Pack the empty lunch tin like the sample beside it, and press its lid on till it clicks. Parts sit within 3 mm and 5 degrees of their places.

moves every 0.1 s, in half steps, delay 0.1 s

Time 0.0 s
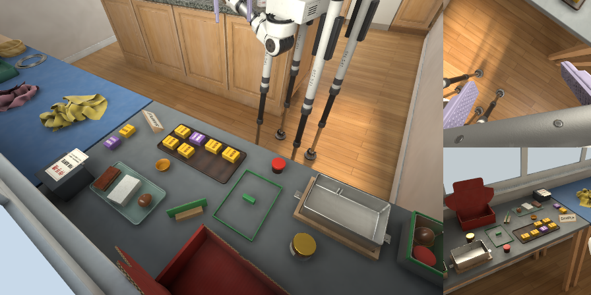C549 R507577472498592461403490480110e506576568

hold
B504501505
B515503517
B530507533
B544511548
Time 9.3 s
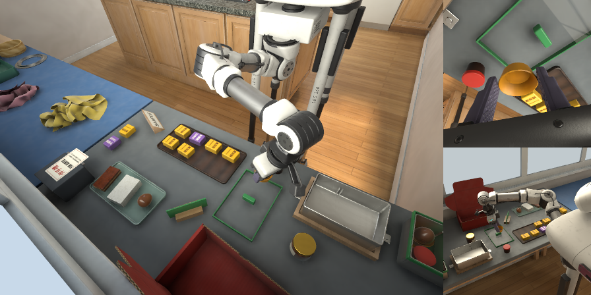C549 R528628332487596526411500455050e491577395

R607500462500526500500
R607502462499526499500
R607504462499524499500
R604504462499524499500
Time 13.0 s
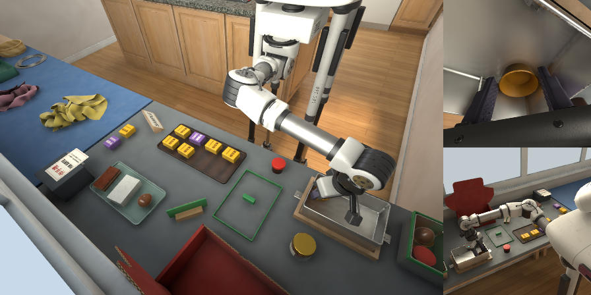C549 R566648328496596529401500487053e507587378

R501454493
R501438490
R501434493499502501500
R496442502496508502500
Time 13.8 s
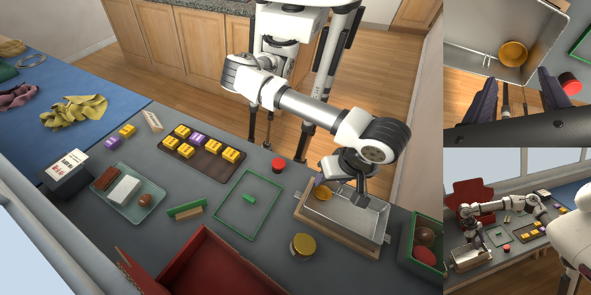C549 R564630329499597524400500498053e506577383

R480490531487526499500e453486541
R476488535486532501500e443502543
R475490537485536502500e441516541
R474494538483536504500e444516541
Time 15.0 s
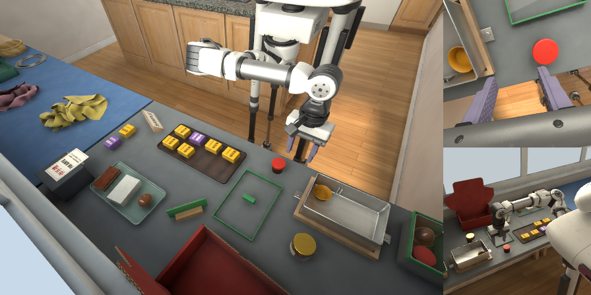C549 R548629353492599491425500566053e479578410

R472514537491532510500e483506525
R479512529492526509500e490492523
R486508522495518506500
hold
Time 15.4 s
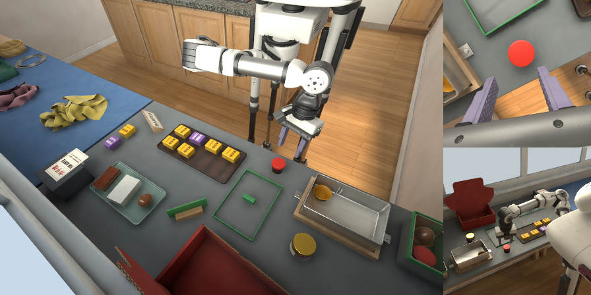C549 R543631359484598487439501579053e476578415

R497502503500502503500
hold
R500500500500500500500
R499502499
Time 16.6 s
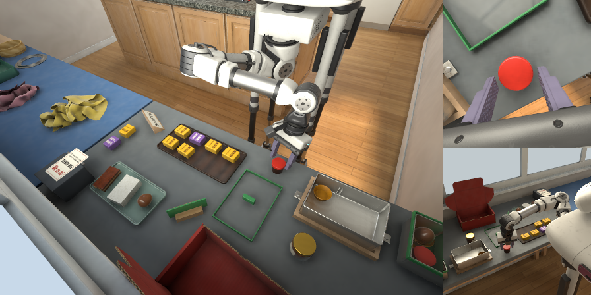C549 R539646357483598487439500580053e473584415

hold
R500502500
R501500501500500500497
hold
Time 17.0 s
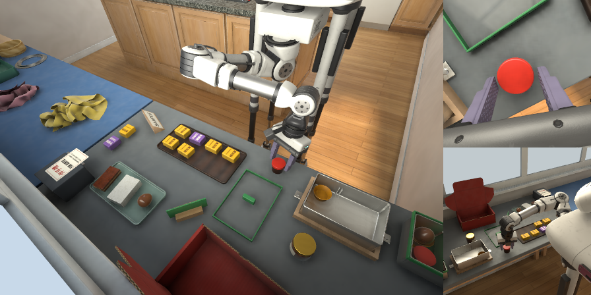C549 R539647357483598487440500580053e473584415

hold
hold
hold
hold
R499500499500500500497
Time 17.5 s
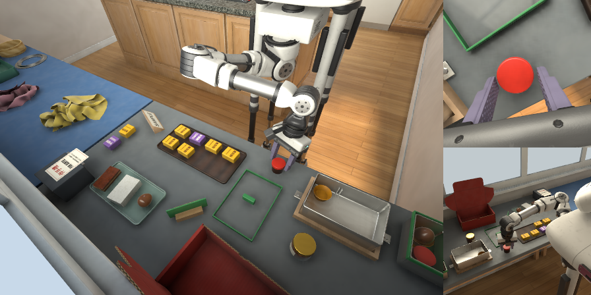C549 R539647357483598487440500580050e473584415

hold
R500500500500500500497
hold
R500500500500500500497
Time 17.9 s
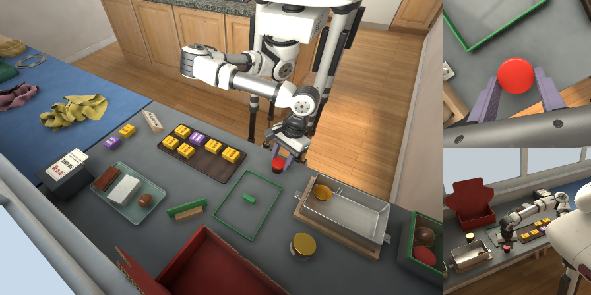C549 R539647357483598487440500580045e473584415

R500500500
R500500500500500500497
R500500500500500500497
R500500500500500500497
R500500500500500500497
R500500500500500500497
R500496500500500500497
R500480500
R500462500500500500497
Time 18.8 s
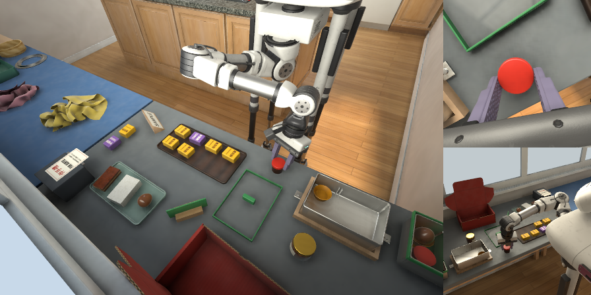C549 R539646357483598487439500580043e473584415

R500452500
R501448499e506484503
R505450494500502500500
R511454488500504500500
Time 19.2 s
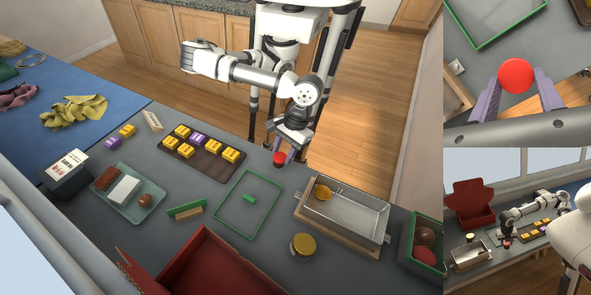C549 R539637357483598487440500580043e474581416

R517460481500506500500
R523462472500510500500
R537460456500514500500
R549460439500518500500
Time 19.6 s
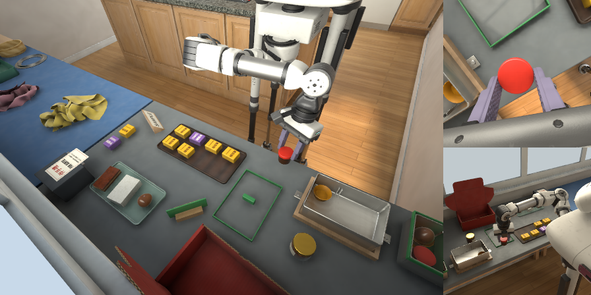C549 R542629353483598488443500582043e478576412

R552466436500520500500
R545476444500518500500e552502436
R536486457500514500500e535524443
R529494464500512500500e530522455
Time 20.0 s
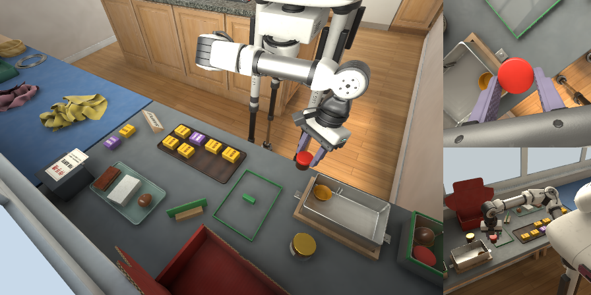C549 R553621340482598491456500590043e492574396

R534494456497514500500
R545496444497518500500
R553506435500520500500
R555518433500520500500
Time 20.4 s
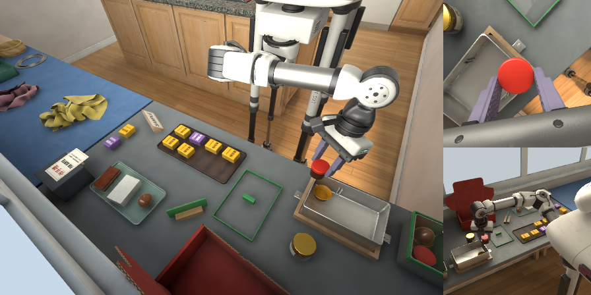C549 R561620330481598493466500594043e503574387

R542524447499516501500
R527524467497510500500
R512516487
R504506496
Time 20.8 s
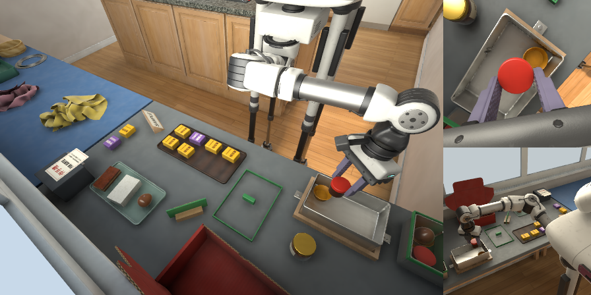C549 R569625321480598495476500597043e511577380

hold
R500498500500500500500
R496500499
R478510494
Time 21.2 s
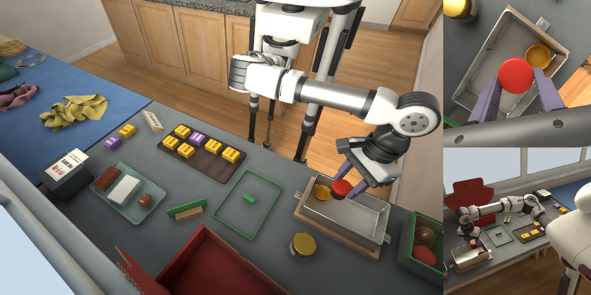C549 R569625320480598495476500597043e511577380

R461520489
R457532488
R463538491
R476540494500498500500
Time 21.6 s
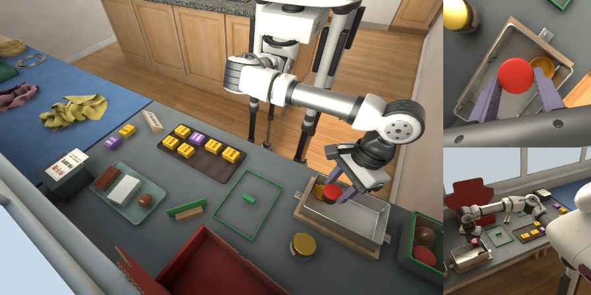C549 R562630318480598495476500597043e506579382

R487538496
R494534497
R494534497
R493532499
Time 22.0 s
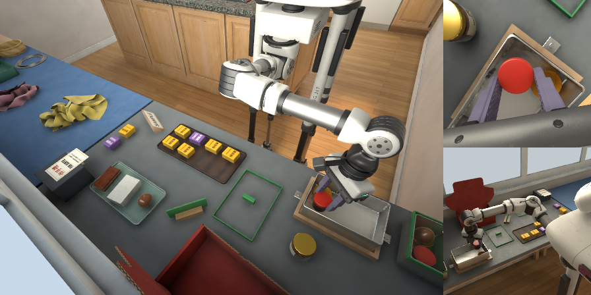C549 R560637318480598495475500597043e505582382

R494530500
R497522500
R499514499
R499508499
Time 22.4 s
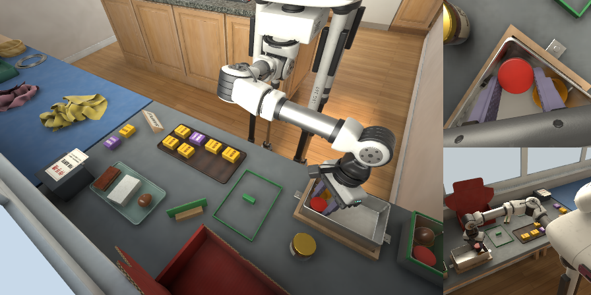C549 R559643317480598495475500597043e503585381

R500502500500500500504
hold
hold
R500500500
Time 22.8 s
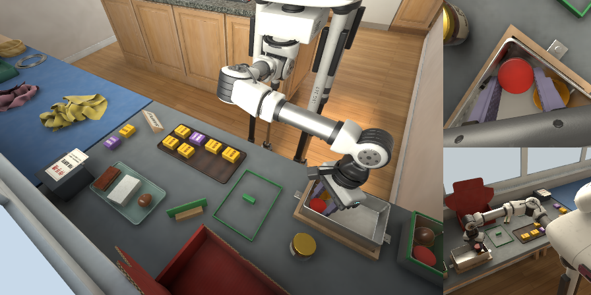C549 R558644317480598495475500597046e503585381

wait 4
R500500500500500500497
hold
hold
R500500500500500500497
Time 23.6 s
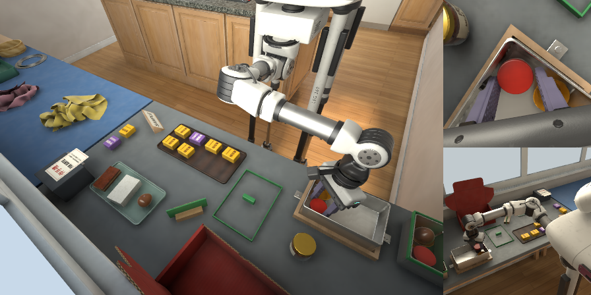C549 R558644317480598495475500597044e503585381

hold
R500500500500500500497
R500500500500500500497
R500500500500500500497
R500500500500500500497
R500500500500500500497
hold
R500498500500500500497
R497494500501502501500
hold
R497502500
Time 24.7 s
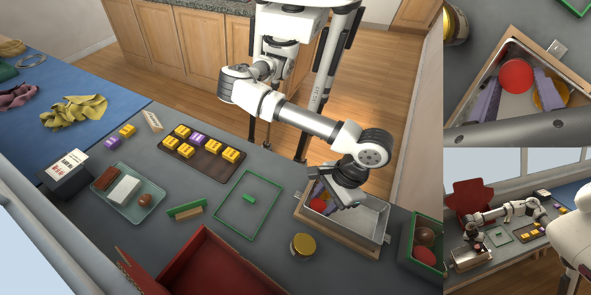C549 R558643317480598495476500597043e504585381

R499506501
hold
R500502500500500500504
hold
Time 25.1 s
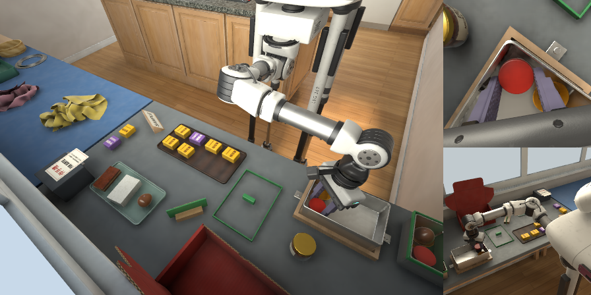C549 R558644317480598495476500597043e503585381

hold
hold
hold
R500498500
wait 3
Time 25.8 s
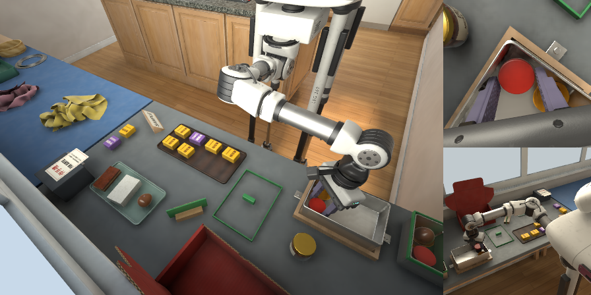C549 R558644317480598495476500597047e503585381

R504478501
R509456502e507486501
R511440502
R507438504
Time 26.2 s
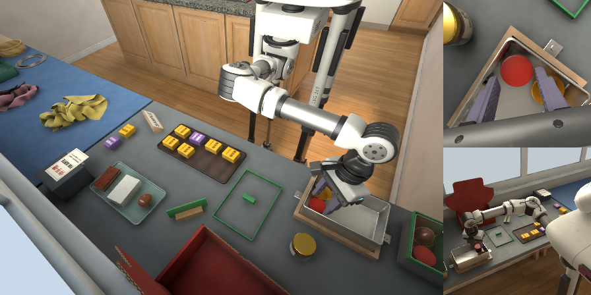C549 R559637318480598495476500597047e505583382

R492448503497498503500
R473462506497496506500
R458480505496494507500
R448490507495490509500
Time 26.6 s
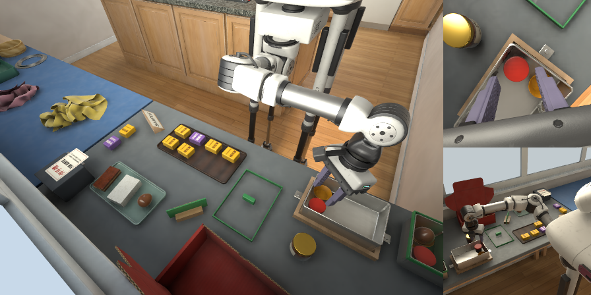C549 R555628319477597493473501596047e503578385

R425494508494488513500
R406494512491484516500
R392494513490482518500
R387494514488480519500e434498567
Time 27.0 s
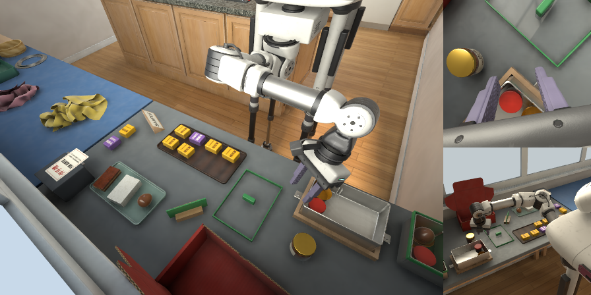C549 R537627321468593484463504593047e492575395

R389496513488480519500e430524563
R389500513487482518500e431528567
R389500513487482518500e439516577
R389500513487480518500
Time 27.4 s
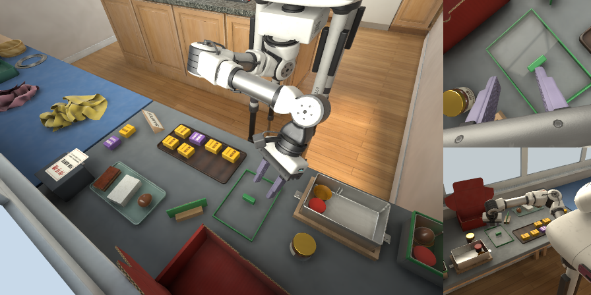C549 R513627323460586470450507586047e478578410

R390502514487480518500e444530584
R390504511485480516500e442552585
R390506511484480515500e451546590
R392506513484480515500e460536596
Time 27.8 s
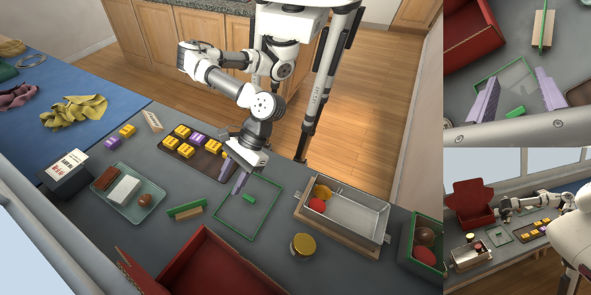C549 R490627325456577454437509577047e467586428

R393506514484480515500
R393508514484478515500
R392510513484478515500
R393510511482478514500
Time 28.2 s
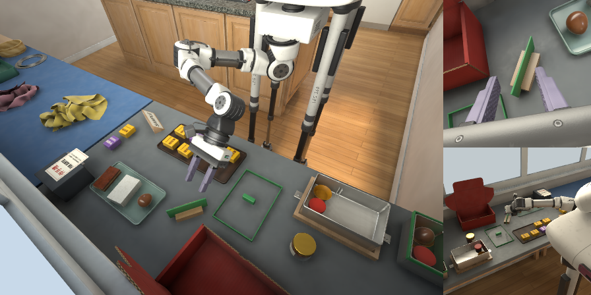C549 R471628328456568441426510566047e462592443

R394512513484480512500
R396514514484480512500
R400514512484480512500
R407514513482480511500e504536555
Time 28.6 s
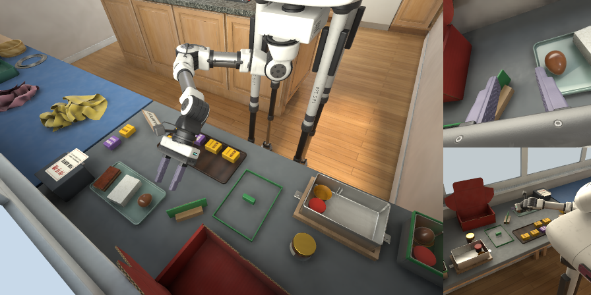C549 R446631330461554425415510552047e460605464

R427512510486484509500e505522539
R449506508490490505500e503516521
R476502503496496502500
hold
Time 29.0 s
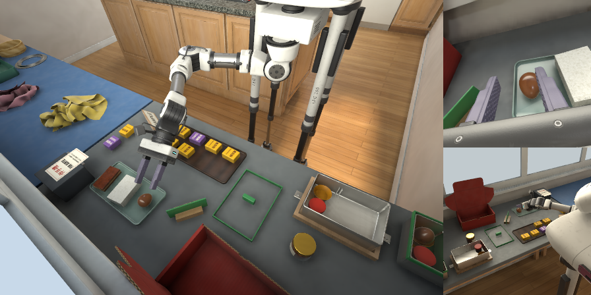C549 R435632332465547419411510544047e460608470

hold
hold
R500498500
hold
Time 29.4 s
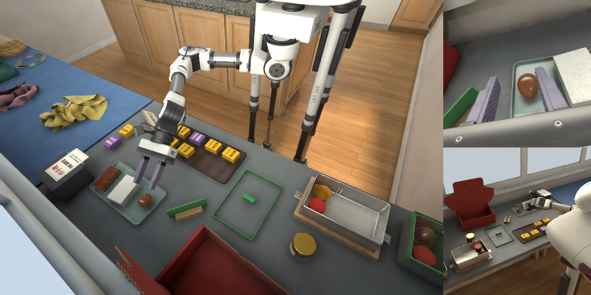C549 R435633332465547419411510544047e460609470

R496512496
R492532490500502500500
R489546485500504500500
R489550485
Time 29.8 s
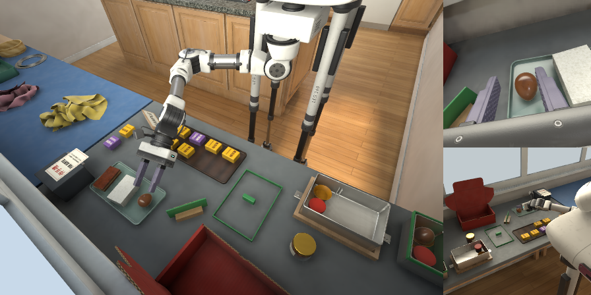C549 R434637330464547419411510545047e460611469

R489544488
R491536489
R494528492
R496522496e500512494
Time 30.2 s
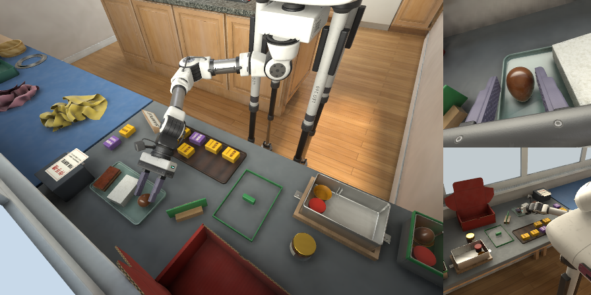C549 R431646327464547419412510546047e460619465

R499512499e500506500
hold
R500498500499500501497
hold
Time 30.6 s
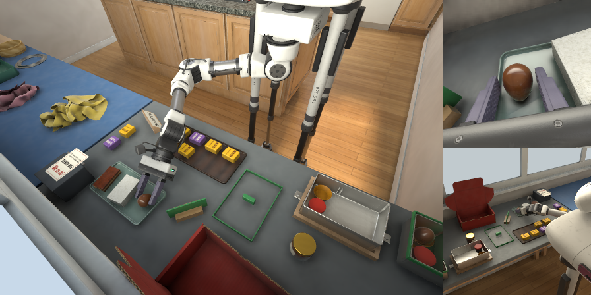C549 R431648327464546419411510546047e460620465

hold
hold
R500500500501500499497
hold
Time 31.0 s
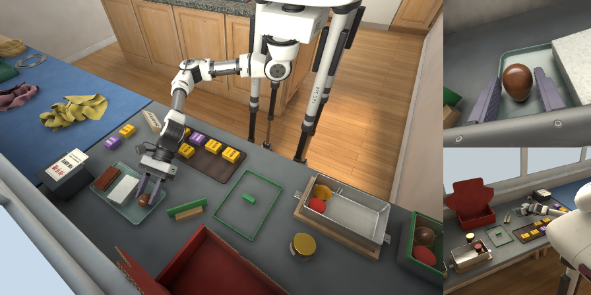C549 R431648327463546419411510546041e460620465

R500500500500500500497
hold
R500500500500500500497
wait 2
R500500500500500500497
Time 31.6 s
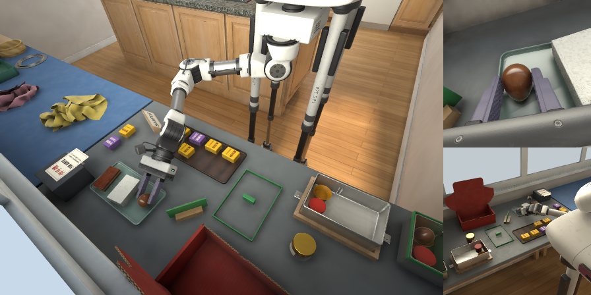C549 R431648327464547419412510546038e460620465

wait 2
R500480500
R500460500e497466500
R500448500e497452500
R503452500503498497500
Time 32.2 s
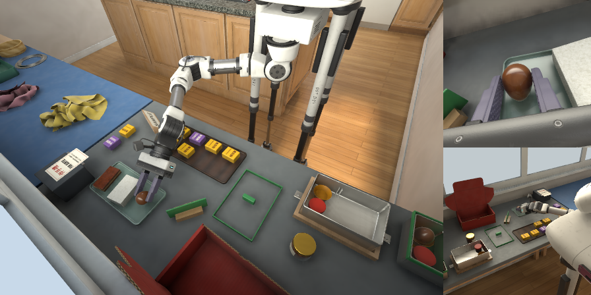C549 R431641327464547419412510546038e460615465

R507462504510490492500
R510478509518484489500
R512488511522480488500
R515494511523478489500
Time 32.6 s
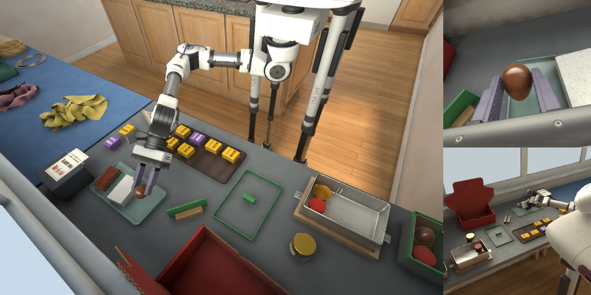C549 R433636329473555421409511540038e460604465

R515498511523480489500
R515498508522480490500
R515500508525478490500
R515502511528476490500
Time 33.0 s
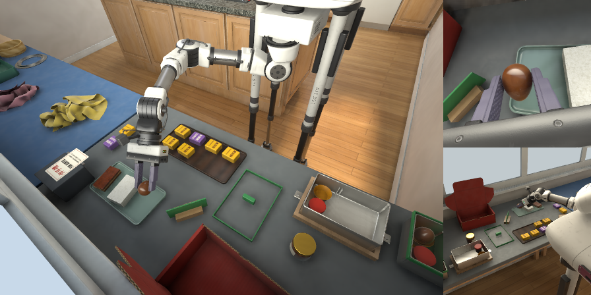C549 R436635331491571430404512526038e460598460

R515502511528474493500
R513502512529474494500
R512502511530476497500
R509502508530476497500
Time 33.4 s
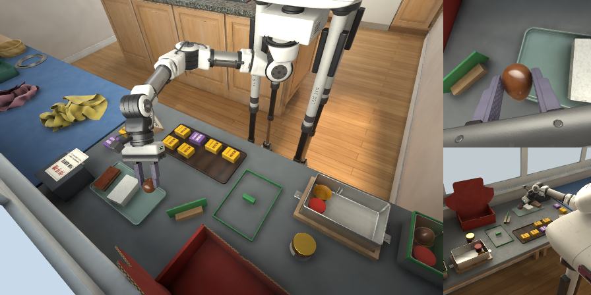C549 R439636333505584446401513510038e461596451

R507504507530476500500
R506504508530474500500
R506502508530474503500
R505504507529476504500
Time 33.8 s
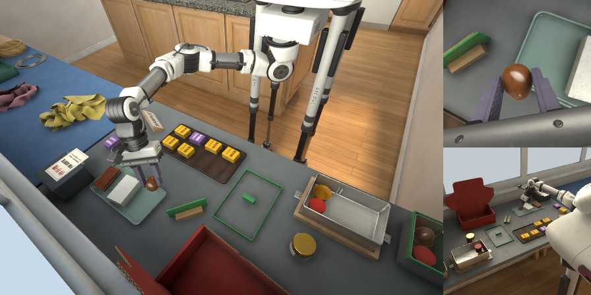C549 R440637335513594467401512494038e463593438

R502504504530476505500
R499504504529474507500
R500504503527474508500
R499506504529474510500
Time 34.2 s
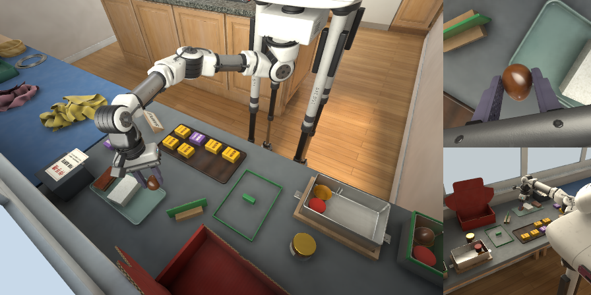C549 R440638336513599489403510478038e467591425

R499504501528474511500
R496504499526474513500
R494504500526474513500
R493506499525474514500
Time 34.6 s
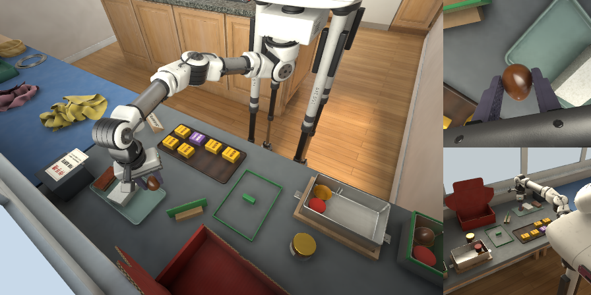C549 R440639336504599510408508461038e473590412

R493506496523474516500
R493506496525474517500
R491504495524474519500
R490506493521474519500
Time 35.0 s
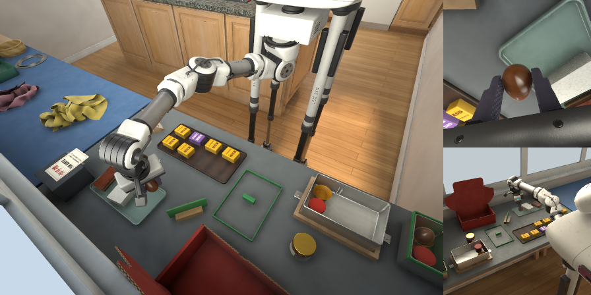C549 R438640335489596526416505445038e479590403

R488506492519474520500
R487506491519474520500
R488506489519474520500
R487506488518474522500
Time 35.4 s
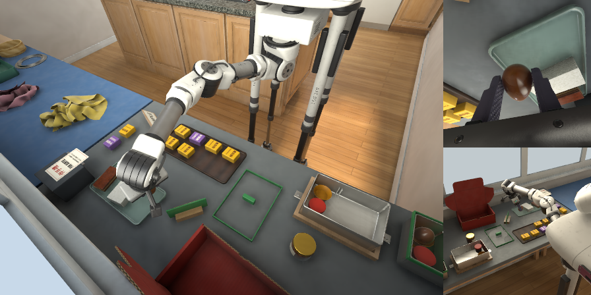C549 R435642333470588535428503431038e482590398

R488506486517472523500
R486504485517472523500
R486504485514474523500
R486506485511476521500
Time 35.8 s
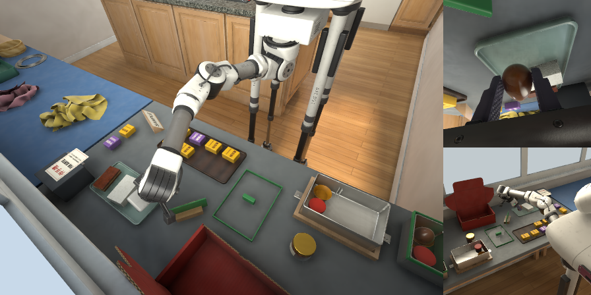C549 R433643331451579537440501420038e484590396

R489504488509482516500
R494502492506486511500
R498502496502492507500
R499500499500498503500
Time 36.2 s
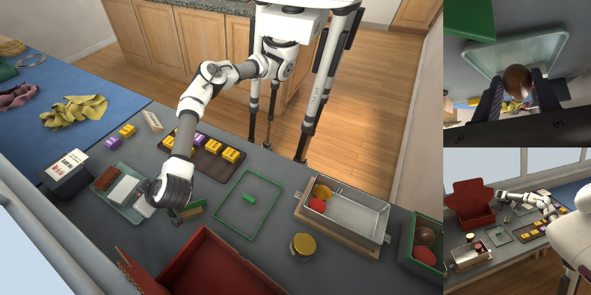C549 R431644328438571534451500413038e485590396

hold
hold
R500512500
R500520500
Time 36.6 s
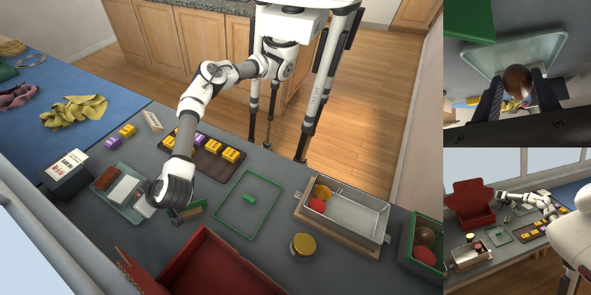C549 R431644328438570534451499413038e484590396

R500520500
R500512500
R500506500
R500502500500500500507
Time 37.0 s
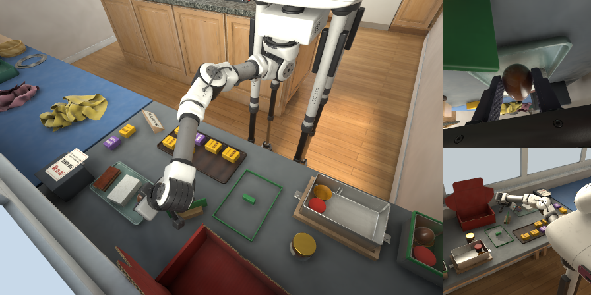C549 R431647328438570534451499413038e484591396

hold
hold
hold
hold
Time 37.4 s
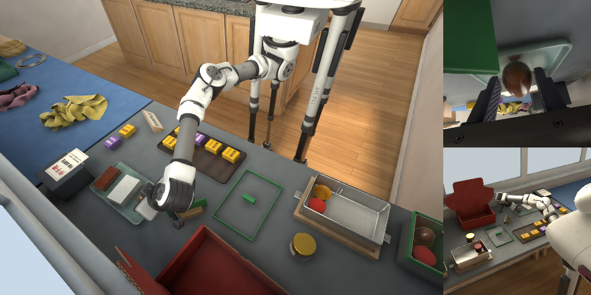C549 R431647328438570534451499413045e484591396

R500500500498496493500
R500498500494494486500
R501496501489492482500
R503498500489490479500
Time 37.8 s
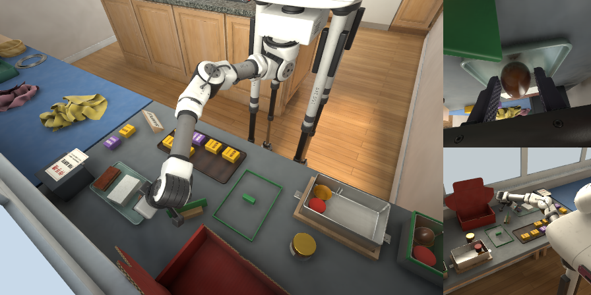C549 R431647328442576529454500411045e482590399

R503500500490490478500
R501500499490490478500
R501500499490490478500
R501500499490492478500
